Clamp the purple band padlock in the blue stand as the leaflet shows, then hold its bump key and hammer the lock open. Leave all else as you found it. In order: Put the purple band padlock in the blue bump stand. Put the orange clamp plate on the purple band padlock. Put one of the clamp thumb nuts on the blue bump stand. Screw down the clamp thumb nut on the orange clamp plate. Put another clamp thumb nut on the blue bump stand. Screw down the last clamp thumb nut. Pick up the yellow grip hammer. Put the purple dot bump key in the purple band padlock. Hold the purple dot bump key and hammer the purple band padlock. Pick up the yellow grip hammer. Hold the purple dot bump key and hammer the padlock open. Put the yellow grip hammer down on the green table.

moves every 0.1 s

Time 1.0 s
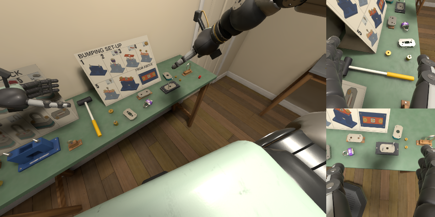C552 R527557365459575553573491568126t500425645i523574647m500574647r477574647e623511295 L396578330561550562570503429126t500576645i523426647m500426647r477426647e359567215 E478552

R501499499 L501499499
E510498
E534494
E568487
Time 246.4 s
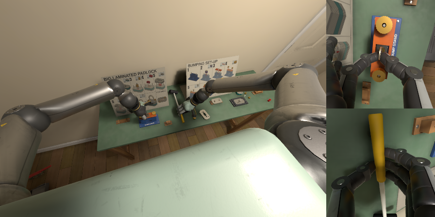C558 R535681352453588494415453478012t500484644i523513646m500513647r477513646e611565321 L472660338522596517526511404000t500506644i523422645m500493646r477421644e394578288 E484558

R502497500495499521500
R502495501494499520500 L500505499
R502494501494499520500 L500503499
R502493500493499519500
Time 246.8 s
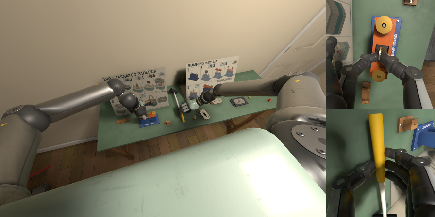C558 R536678352429569486433428482012t500484644i523513646m500513647r477513646e615569316 L472660337522596516526510404000t500506643i523422645m500493646r477422645e394578288 E484558

R502493499492500519500 L499503499
R501491500491500518500
R501490500490500518500
R500488500489501518500
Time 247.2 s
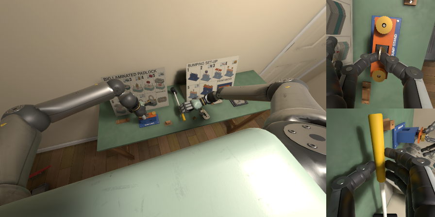C558 R536674352414546478455411494012t500484644i523513646m500513647r477513646e613576315 L472660337522596516526510404000t500506643i523422645m500493646r477422645e394578288 E484558

R500488500488502518500
R500485500488502518500
R500482499490501517500
R502477493492501517500
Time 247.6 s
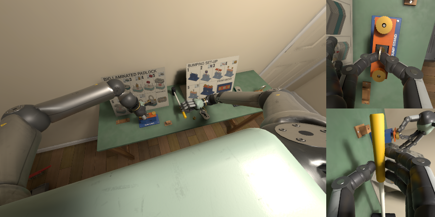C558 R536667352405518475479403510012t500484644i523514646m500513647r477513646e610586312 L472660337522596516526510404000t500506644i523422645m500493646r477422645e394578288 E484558

R506472485494501516500
R511472473500499510500i500487495r500490496
R514475463504498505500 Lt500481490m500533478
R514478460506497503500
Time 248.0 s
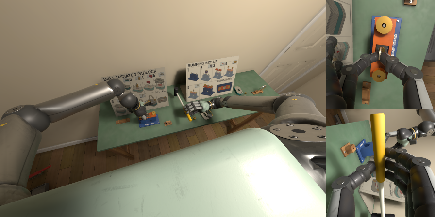C558 R541656340404505474492401511012t500484644i523514647m500513647r477513646e619583304 L472660337522596516526510404000t500506644i523422645m500493646r477422645e394578288 E484558

R513481462506497503500
R512482467505497502500
R511485471504498501500
R509487475504498501500
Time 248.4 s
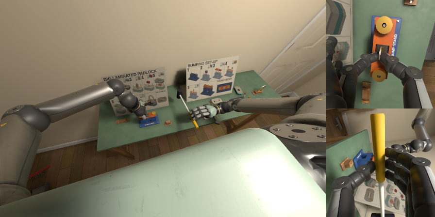C558 R547649326404505471494400504012t500484644i523514647m500513647r477513646e628573297 L472660337522596516526510404000t500506644i523422645m500493646r477422645e394578288 E484558

R507489478503498501500
R506491483503498501500
R504493487503498501500
R501495493
